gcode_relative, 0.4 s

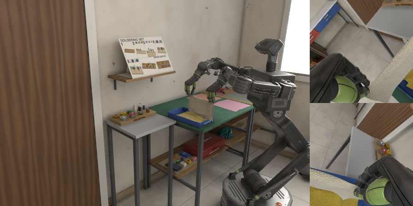R 520 -178 203, -1 -1 -100, 95 30 -1, 0, tips 15 41 125, 21 56 125, 4 53 126, -13 47 122, -28 49 109. L 425 0 203, 2 1 -100, -96 -29 -2, 0, tips 15 -38 125, 23 -50 126, 4 -47 125, -12 -47 122, -28 -49 109. Base. Camera 979 1555 711, -10 -95 -31, -99 11 0

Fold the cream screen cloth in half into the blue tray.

T1 G91 G1 X0.4 Y-0.2 Z-0.3 A0.0 B0.0 C0.0 S0.6
T2 G91 G1 X0.4 Y-0.2 Z-0.2
M100 (base) -0.4 0.5 0.3
